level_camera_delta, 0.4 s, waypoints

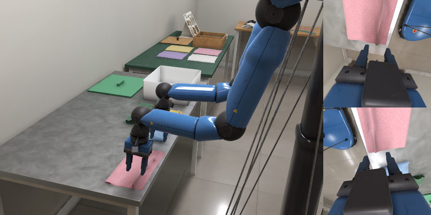R 15 725 1402, -8 100 3, -95 -8 29, 50. L -69 726 1132, -8 100 2, 95 8 -29, 48. Base. Camera 1612, 2 38 92, 100 -4 0

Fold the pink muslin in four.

R498494501500500501500 L498494500500500501503 B500500500
